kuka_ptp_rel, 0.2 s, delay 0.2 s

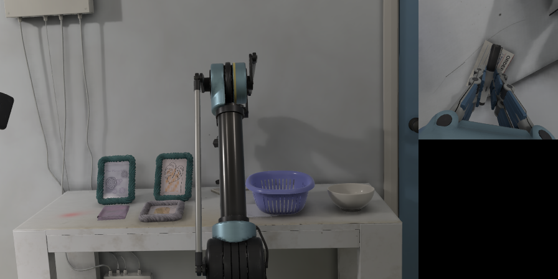R joints -48 31 106 1 88 48, 779 598 62, 0 5 -100, 0 100 5, 16. Camera -573 -937 518, 63 76 -15, 77 -64 -5

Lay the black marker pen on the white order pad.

PTP_REL {A1 -0.09, A2 0.78, A3 1.69, A4 0.00, A5 -0.01, A6 0.09}
GRIP(0.1)
